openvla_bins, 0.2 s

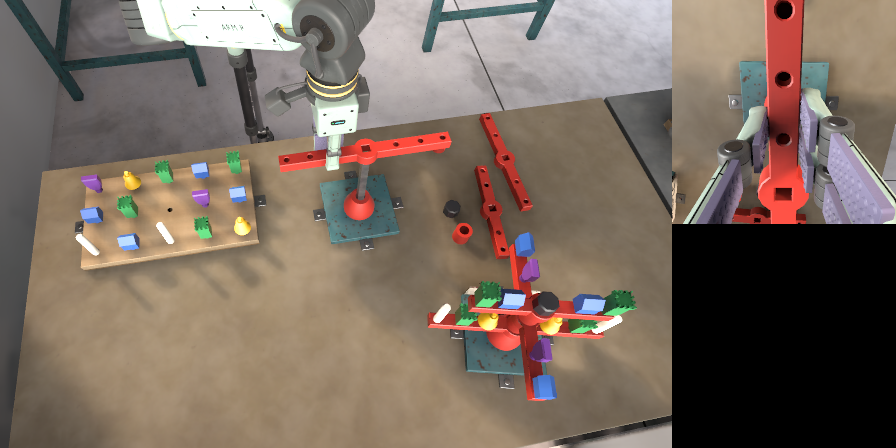R -8 -110 705, -2 46 89, -19 -88 44, 20. Camera 776, 2 -46 -89

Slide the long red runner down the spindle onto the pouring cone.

128 135 143 128 128 128 0
